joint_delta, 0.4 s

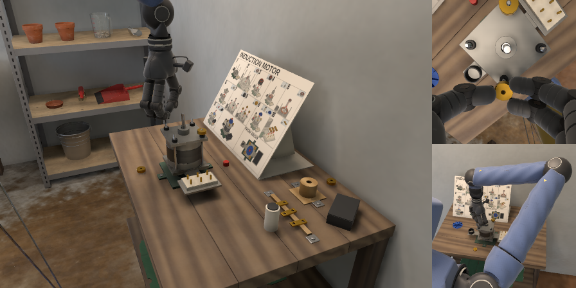R joints 122 23 -112 120 -69 22 -44, 621 -20 173, -1 -1 -100, -65 -76 1, 14, tips 0 -21 159, 15 15 160, -15 15 161. Torso joints 625. Base. Camera 482 -881 542, 28 84 -47, 95 -31 0

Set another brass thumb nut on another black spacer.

R497516504510512488501486t500505498i500496499m500496499 B500500500
